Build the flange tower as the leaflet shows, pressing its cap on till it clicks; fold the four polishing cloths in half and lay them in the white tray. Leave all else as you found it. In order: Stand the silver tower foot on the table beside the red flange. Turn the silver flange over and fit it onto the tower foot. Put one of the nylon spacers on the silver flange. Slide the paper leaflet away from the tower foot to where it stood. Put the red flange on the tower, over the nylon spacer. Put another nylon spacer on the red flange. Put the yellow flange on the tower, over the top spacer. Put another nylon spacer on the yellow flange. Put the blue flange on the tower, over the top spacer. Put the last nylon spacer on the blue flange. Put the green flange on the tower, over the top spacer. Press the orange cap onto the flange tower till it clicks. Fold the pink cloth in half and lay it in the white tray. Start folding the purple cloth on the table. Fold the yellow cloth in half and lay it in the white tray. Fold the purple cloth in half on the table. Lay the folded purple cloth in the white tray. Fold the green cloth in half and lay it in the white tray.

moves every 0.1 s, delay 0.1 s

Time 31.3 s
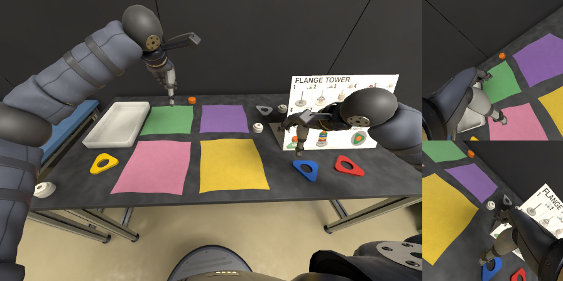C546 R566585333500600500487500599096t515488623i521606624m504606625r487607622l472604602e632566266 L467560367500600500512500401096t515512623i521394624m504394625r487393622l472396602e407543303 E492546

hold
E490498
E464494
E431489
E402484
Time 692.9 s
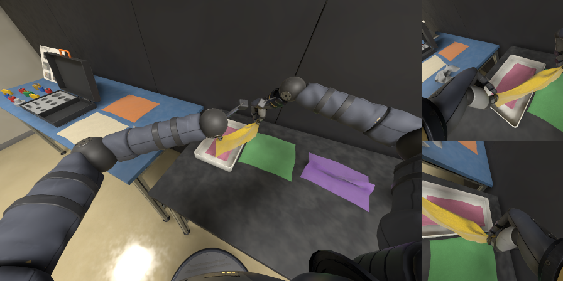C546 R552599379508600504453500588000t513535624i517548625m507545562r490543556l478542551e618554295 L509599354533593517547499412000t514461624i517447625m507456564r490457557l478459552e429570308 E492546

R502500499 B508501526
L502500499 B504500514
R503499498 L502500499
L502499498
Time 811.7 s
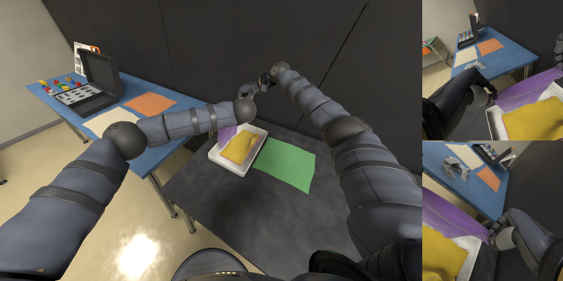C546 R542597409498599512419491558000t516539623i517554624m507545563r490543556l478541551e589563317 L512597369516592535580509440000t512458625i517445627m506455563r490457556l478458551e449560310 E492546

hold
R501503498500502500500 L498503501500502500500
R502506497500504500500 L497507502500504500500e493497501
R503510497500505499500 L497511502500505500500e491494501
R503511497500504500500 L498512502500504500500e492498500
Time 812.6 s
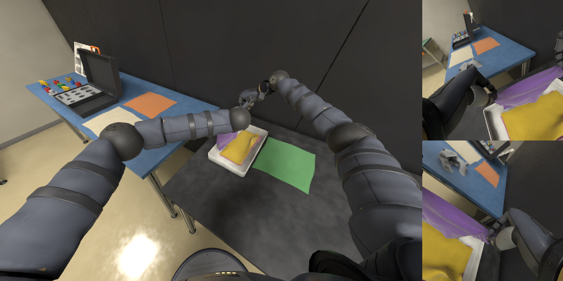C546 R544604407499599512422491563000t516539623i517554624m507545563r490543556l478541551e592566315 L512605369518593534576508436000t512458625i517445627m506455563r490457556l478458551e446561310 E492546

R501506499500495500500 L507513494500496500500
R501507499500496500500 L507512495500496500500
R502508498 L504514497
R503509498500501500500 L501514499500501500500
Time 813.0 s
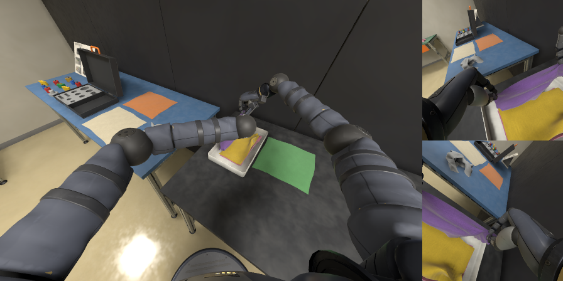C546 R544607407498599512419491558000t516539623i517554624m507545563r490543556l478541551e591568315 L515610367516593534580508441000t512458625i517445627m506455563r490457556l478458551e451565310 E492546

R503508498500502500500 L499511500500502500500
R501505498500502500500 L499507500500502500500
R500502499 L499504500
hold
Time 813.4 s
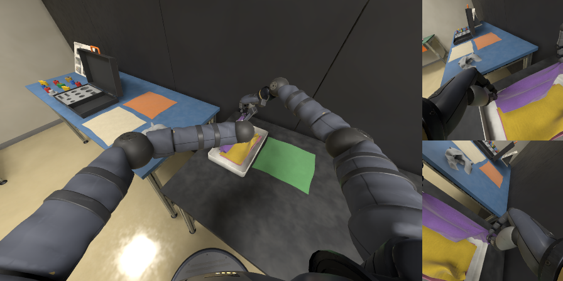C546 R545610406498599512420491560000t516539623i517554624m507545563r490543556l478541551e593570314 L515615367517593534579509439000t512458625i517445627m506455563r490457556l478458551e451568309 E492546

hold
L500499500
hold
hold
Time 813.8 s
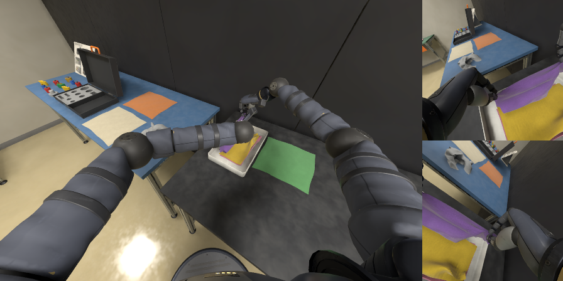C546 R545610406498599512420491560000t516539623i517554624m507545563r490543556l478541551e593570314 L514615367517593534579509439000t512458625i517445627m506455563r490457556l478458551e451568309 E492546

hold
L500499500
hold
hold
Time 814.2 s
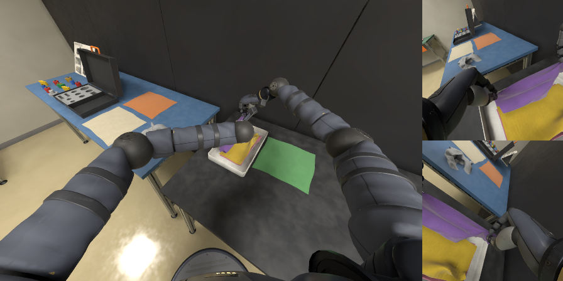C546 R545610406498599512420491560000t516539623i517554624m507545563r490543556l478541551e593570314 L515615368517593534579509439000t512458625i517445627m506455563r490457556l478458551e451568309 E492546

hold
hold
hold
R497499502500498499500 L499500500500498500500
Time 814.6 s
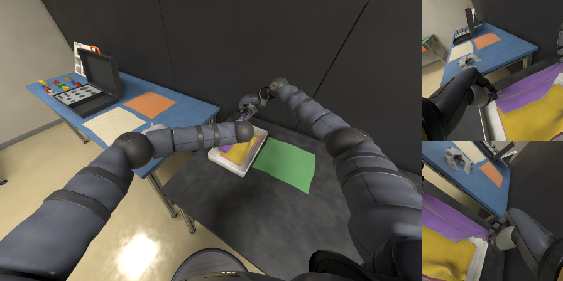C546 R545610406498599512420491560000t516539623i517554624m507545563r490543556l478541551e593570314 L515615368517593534579509439000t512458625i517445627m506455563r490457556l478458551e451568309 E492546

R494498504500496499500 L499500500500496500500
R490498506500494500500 L499500500500494500500
R489498508500493500500 L500499500500493500500
R490499507500493500500 L501500499500493500500
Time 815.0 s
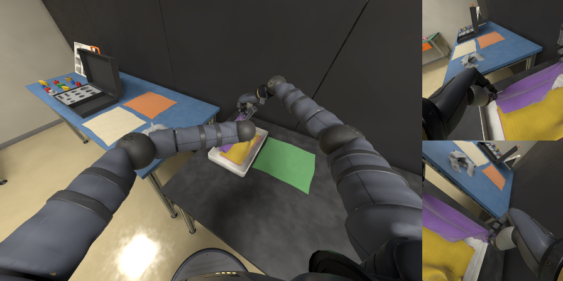C546 R542610408498599512416492554000t516539623i517554624m507545563r490543556l478541551e589569316 L514615368514593535583508444000t512458625i517445627m506455563r490457556l478458551e453568309 E492546

R492502505500495500500 L500501499500494500500
R497508502500497500500 L500503499
R501512500 L502504498
R506512497500501499500 L504507497
